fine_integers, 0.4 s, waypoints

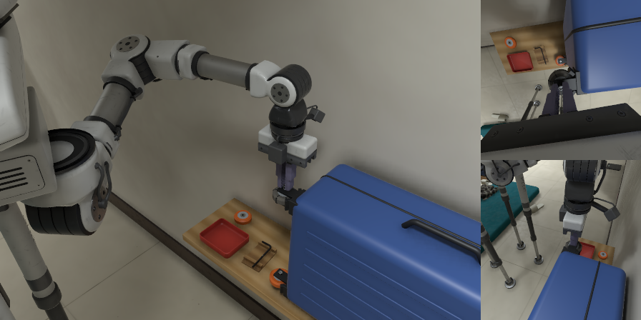R 658 -18 345, 2 0 -100, 45 -89 1, 8. Base. Camera 285 -598 878, 34 75 -57, 90 -43 -2
65776,-1813,34459,30501,7300,244,837,0,0,0

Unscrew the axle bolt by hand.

65778,-1914,34462,23299,20962,138,35,16,-17,1
